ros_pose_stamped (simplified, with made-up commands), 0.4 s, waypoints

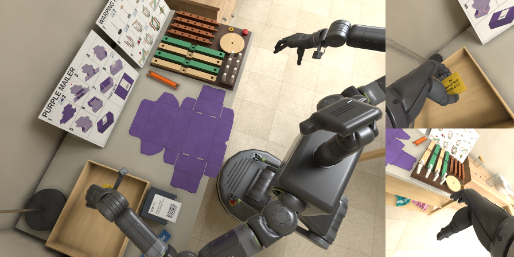R 306 -421 165, 0 0 -100, 100 0 0, 96, tips 15 -12 123, 21 106 124, 4 106 125, -13 107 122, -28 104 102. L 594 499 123, -1 1 -100, -95 -32 0, 52, tips 15 -12 124, 20 -79 125, 4 -79 125, -13 -79 121, -28 -74 109. Base. Camera 307 333 999, 18 -26 -95, -82 -57 0
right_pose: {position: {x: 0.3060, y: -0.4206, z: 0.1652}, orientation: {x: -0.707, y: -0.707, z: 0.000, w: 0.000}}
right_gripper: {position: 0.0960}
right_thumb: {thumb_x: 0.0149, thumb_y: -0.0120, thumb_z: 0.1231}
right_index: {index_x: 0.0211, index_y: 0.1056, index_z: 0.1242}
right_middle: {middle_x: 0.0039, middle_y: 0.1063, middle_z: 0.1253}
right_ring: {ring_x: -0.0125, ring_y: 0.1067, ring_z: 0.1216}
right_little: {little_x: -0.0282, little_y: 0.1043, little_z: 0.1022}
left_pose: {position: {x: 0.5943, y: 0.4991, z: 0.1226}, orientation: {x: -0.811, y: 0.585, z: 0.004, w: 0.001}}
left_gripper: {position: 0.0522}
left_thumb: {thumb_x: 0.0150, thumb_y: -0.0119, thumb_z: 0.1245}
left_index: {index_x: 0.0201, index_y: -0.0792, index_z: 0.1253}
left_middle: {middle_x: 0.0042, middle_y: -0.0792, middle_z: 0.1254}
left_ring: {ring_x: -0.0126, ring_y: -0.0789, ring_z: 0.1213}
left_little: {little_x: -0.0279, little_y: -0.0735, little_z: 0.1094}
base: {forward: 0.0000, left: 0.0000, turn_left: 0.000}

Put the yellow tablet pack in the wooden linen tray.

right_pose: {position: {x: 0.3057, y: -0.4208, z: 0.1651}, orientation: {x: -0.707, y: -0.707, z: 0.000, w: 0.001}}
left_pose: {position: {x: 0.6308, y: 0.4744, z: 0.1226}, orientation: {x: -0.810, y: 0.587, z: 0.003, w: 0.002}}
left_gripper: {position: 0.0377}
left_thumb: {thumb_x: 0.0160, thumb_y: -0.0409, thumb_z: 0.1185}
left_index: {index_x: 0.0200, index_y: -0.0629, index_z: 0.1224}
left_middle: {middle_x: 0.0048, middle_y: -0.0698, middle_z: 0.1234}
left_ring: {ring_x: -0.0122, ring_y: -0.0761, ring_z: 0.1212}
left_little: {little_x: -0.0279, little_y: -0.0734, little_z: 0.1094}
base: {forward: 0.0021, left: -0.0216, turn_left: 0.073}
